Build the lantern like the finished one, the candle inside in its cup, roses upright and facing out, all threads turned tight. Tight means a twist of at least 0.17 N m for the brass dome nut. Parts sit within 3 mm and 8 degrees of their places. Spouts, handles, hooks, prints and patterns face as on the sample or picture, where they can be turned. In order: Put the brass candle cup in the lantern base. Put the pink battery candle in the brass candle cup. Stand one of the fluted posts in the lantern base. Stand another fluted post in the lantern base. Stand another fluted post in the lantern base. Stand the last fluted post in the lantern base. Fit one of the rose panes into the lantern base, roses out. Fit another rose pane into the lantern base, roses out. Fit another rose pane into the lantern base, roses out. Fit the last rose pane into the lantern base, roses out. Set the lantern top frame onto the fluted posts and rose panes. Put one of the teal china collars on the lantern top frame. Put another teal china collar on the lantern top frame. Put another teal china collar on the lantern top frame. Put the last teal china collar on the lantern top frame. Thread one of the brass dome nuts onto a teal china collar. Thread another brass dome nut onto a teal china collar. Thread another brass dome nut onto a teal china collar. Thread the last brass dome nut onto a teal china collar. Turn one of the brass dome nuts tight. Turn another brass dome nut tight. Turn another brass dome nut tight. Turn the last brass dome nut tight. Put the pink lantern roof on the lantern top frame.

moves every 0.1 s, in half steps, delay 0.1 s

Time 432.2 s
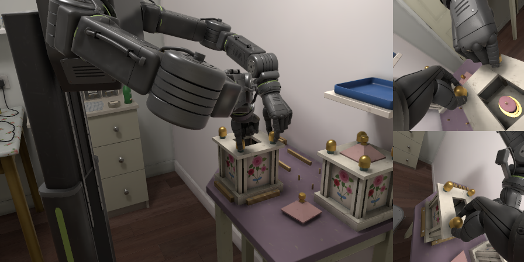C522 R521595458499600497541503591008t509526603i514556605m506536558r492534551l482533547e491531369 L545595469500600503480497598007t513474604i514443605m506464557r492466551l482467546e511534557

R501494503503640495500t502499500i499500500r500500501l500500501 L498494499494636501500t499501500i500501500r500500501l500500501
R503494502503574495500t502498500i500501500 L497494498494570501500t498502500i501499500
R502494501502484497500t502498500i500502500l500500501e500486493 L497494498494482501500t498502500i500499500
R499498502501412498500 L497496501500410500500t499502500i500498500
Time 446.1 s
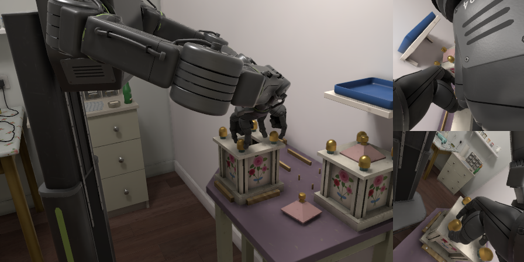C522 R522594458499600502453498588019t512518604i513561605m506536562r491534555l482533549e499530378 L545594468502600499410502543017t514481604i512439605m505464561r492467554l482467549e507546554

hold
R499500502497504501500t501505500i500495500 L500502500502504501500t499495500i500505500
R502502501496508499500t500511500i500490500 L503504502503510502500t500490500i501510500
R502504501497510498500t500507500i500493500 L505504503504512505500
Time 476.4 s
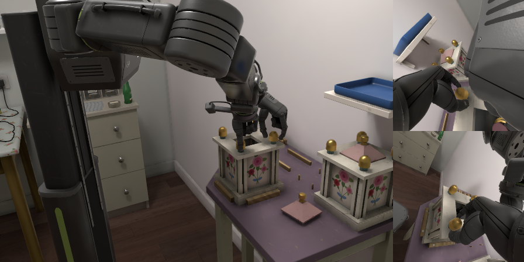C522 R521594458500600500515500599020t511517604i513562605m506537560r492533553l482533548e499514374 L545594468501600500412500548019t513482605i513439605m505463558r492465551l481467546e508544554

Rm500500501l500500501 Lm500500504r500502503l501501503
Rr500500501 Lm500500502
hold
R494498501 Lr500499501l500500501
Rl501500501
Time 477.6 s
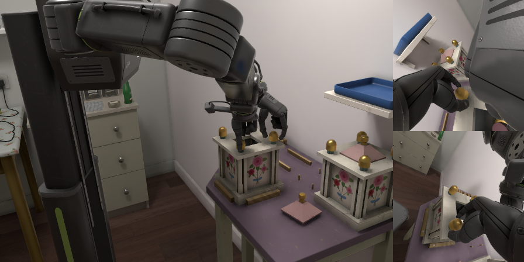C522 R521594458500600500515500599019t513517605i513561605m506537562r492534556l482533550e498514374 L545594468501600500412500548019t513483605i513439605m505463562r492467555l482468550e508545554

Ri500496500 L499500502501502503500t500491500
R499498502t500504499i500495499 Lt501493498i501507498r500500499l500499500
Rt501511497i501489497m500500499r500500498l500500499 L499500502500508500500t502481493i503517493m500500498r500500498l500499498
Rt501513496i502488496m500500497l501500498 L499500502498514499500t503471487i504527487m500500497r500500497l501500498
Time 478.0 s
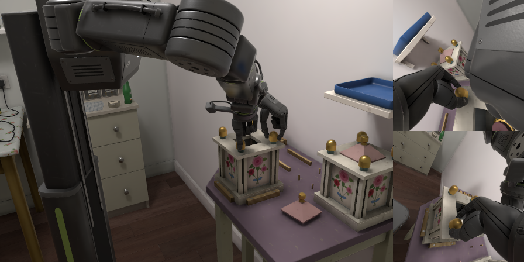C522 R521594458500600500514501599012t513522605i513557605m506537562r492534556l482533550e499514374 L545594469499600500413499549011t513477605i513444606m505463562r492467555l482468550e508544554

Ri502488496r500500497 L499498502498522499500t503470486i504527487l501500498
Rt500513496i501488496m500500497l501501498 L497498501498530499500t504469486i504528487m500500497r500500498l501499498
Rt500516495i501486496m500500497r500500498l501500498 L498498499500532500500t503473489i503525489r500500498l501500498e507478512
Rt501517495i502485496r500500498l500500498 L499498502500534500500t502477492i503521492m500500497r500500498l500500498
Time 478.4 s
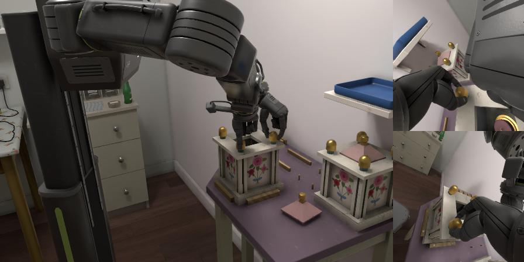C522 R521594459499600499514501599010t513523604i513555605m506537559r492534553l483533548e499514374 L545594469500600500418500558008t513475604i513445605m505463559r492467552l483467547e508543556

Rt501518494i502484495m500500497r500500498l500500498 L499498502500534500500t501480493i503518494r500500498l500500498
Rt501519494r500500498l500500498 L497498501500532500500t499487496i502513496m500500497r500500498
Rt501516495i502486495m500500498r500500498 L498498499500526500500r500500498l500499498
Rm500500498r500500498l500501498 L498498499500520500500t497486495i503515495m500500498r500499498
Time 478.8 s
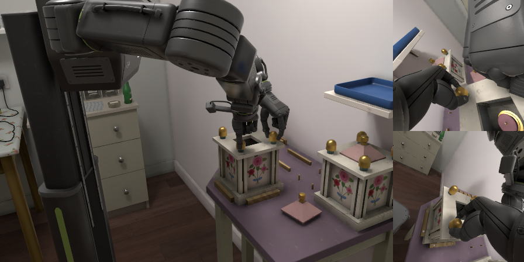C522 R521594459499600500514501599010t513524604i513555605m506537555r492534551l482533545e499514374 L545594469500600500431500572008t516475604i512445605m506463556r492467550l482467545e509540558

Rt500514496i502488496r500501498 L498498499500514500500t497482494i503518494m500499498
Rt500511497i501491498m500501498 L499498502500512500500t497479492i504521492l500499499
Rt500510497i501492498l500501499 L499498502500510500500t497476490i504524490r499499499
Rt500511497i501491498r500501499 L497498501498512499500t498474488i505526488
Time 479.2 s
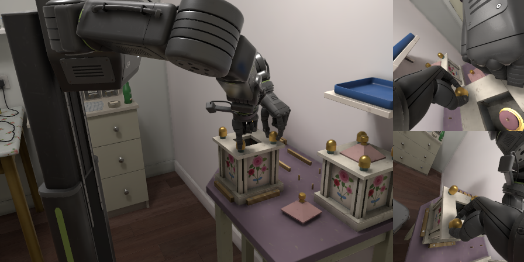C522 R521594459499600500514501599010t513523604i513555605m506537553r492534548l482534543e499514374 L545594469500600500438500579009t516475604i513445605m506462553r492466548l482466543e509538558

Rt500512497i501489497 L497498501500518500500t498471487i503529486r500499499
Ri501490497 L497498501500526500500r500499499
Rr499501499 L500498500500532500500i505529486
Rt500511497 L499498502500534500500r500499500
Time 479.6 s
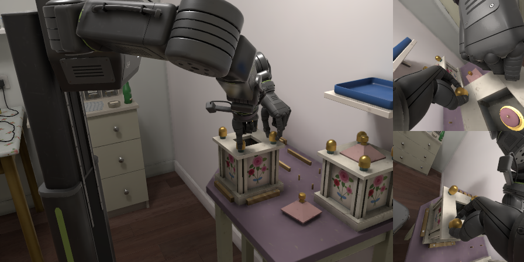C522 R521594459500600500514500599011t513523604i513555605m506538552r492535547l482535543e499514374 L545594469500600500446500584008t516474604i513445605m506462553r492465547l482465543e509537558

Rt499507498i500494498 L497498501500534500500
Rt499508498i500493498m500500501 L497498501500532500500t495472487
Rt499509498i501492498 L497498501500526500500
Rt500513496i502489497 L497498501500520500500t493472487
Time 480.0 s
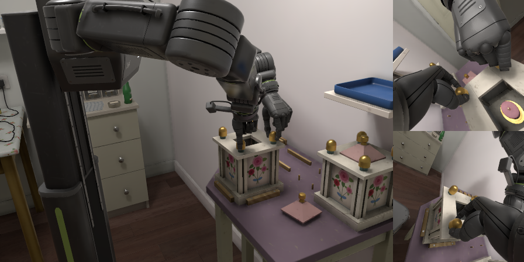C522 R521594459499600500514501599011t513523604i513556605m506538553r491536547l482535542e499514374 L545594469500600500463500593007t519474604i513445605m506462553r492464547l482465543e510535558

Rt500515495i502487496 L497498501500516500500e506490494
Rm500500499 L497498501500514500500
Ri502487496 L497498501500512500500t492472487
Rt500515496i502486496 L497498501500512500500
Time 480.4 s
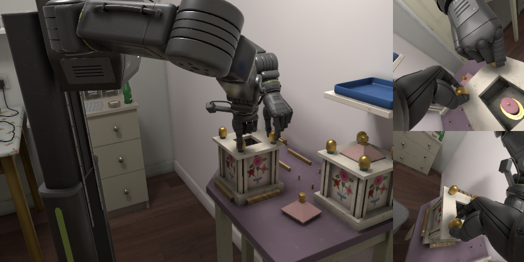C522 R521594458499600500514501599010t513524604i513555605m506538553r491536547l482535542e499514374 L545594469500600500472500596007t519474604i513445605m506462553r492464547l482465543e511533558

L497498501500512500500t491472487i506530485
Rt501510498i501490498 L502498501500512500500
Rt501505499i501494499 L504498501500512500500
Rt501504499i501495499m500500501r500500501l500500501 L504498501500510500500
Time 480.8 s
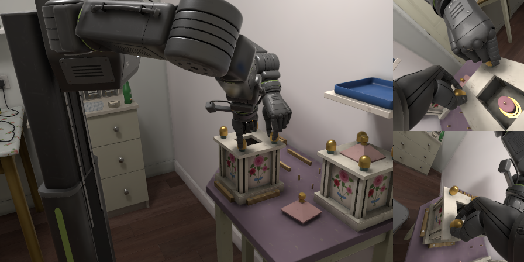C522 R521594459500600500514500599009t512525604i513555605m506538552r491536547l482535542e499514374 L545594469500600500479500598005t514473604i513448604m506462553r492464547l482465543e511533557

Rt501503499i501497499m500499503r500500502l500499502 L504498501500510500500i505526487
Ri500497499r500499503 L503498502500512500500
Rm500499503l501499502 L503498502500518500500
Ri500496499 L504498501500526500500
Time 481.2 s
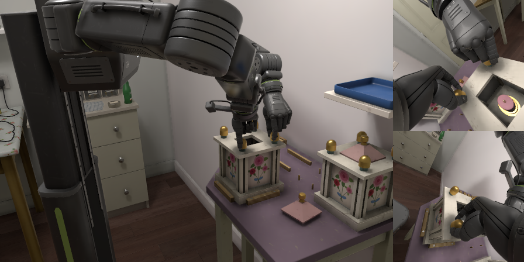C522 R521594459500600500514501599009t512525604i513555605m506537555r491535549l481534544e499514374 L545594469500600500485500599005t514473604i513449604m506462553r492464547l482465543e512533556

Rt500504500i500494499 L504498501498530499500
L504498501498534499500
Ri501494499 L504498501500534500500
Rt500503499i501496499 L503498499501534498500
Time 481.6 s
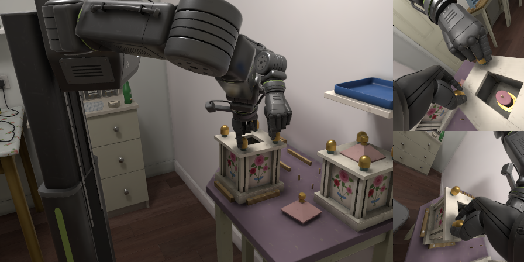C522 R521594459500600499514501599007t513526604i513554605m506537556r491535550l482534545e499514374 L545594469500600500501500600003t514472604i514450604m506462553r492464547l482465543e512534555

Rt500504499 L506498499501534498500t498472486i504523487
Rt499497500i499504501m499500506r500499505l500499504 L502498497500534500500t506479489i503513493
L501496496500534500500t506481491i502511494
Rt498496500 L501498496500528500500t506484493i502509495
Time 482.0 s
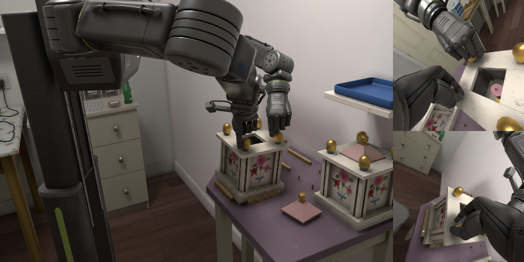C522 R521594459499600499514501599005t514526604i513551604m506536558r491534551l482533546e499514374 L545595469500600500520500598000t509463600i516462600m506462553r492464547l482465543e513536552

L501498498t503508504i497488506m500501510r500502508l501502507
Rr500500501l501500501
Lt504507503i498489504
Rt498500500 L501500498i499492502
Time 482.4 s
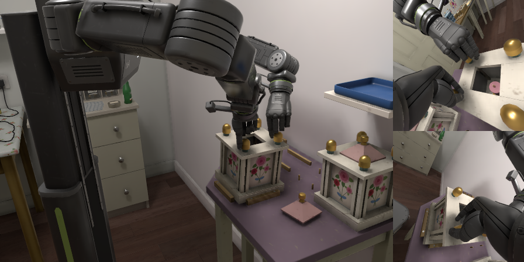C522 R521594459500600499514501599011t514523604i513555605m505536562r491534555l482533549e499514374 L545594469500600500532500595000t510468604i514458603m506464560r492466553l483467548e513536549

Rt498501500 L500500500i499491502r500500501l500500501
Rt497502500 Li498490503
Li498489503
Rt496503500
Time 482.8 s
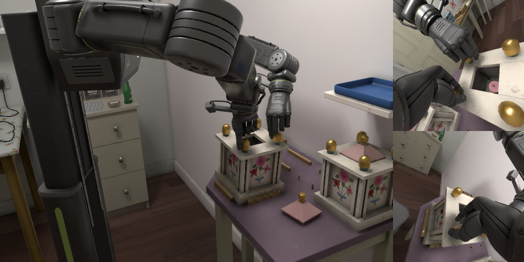C522 R521594459499600499514501599012t514522605i513555605m505536562r491534556l482533550e499514374 L545594469500600500532500595000t512471604i514455604m506463562r492466555l482467550e513536549

L499500497i497489502
Rt496503499
Lt500501500i498493501
Rt495496499i500506500 L502500497500498500500t500507500i498487500
R502500501t495494499 L505500496500496500500t500512500i498481500
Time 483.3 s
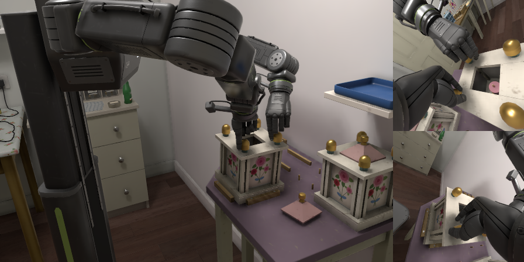C522 R521594459499600499514501599010t514523605i513555605m505536562r491534556l482533550e499514374 L545594469500600500532500595002t512471604i513449605m506463563r492466555l482467550e513536549

Rt495494499i500505500 L503500495500494500500i498481499
R500500500t498496500 L499500497500492500500i500496500
Rt502499500 Li501505500
L496498502500492500500i501508500
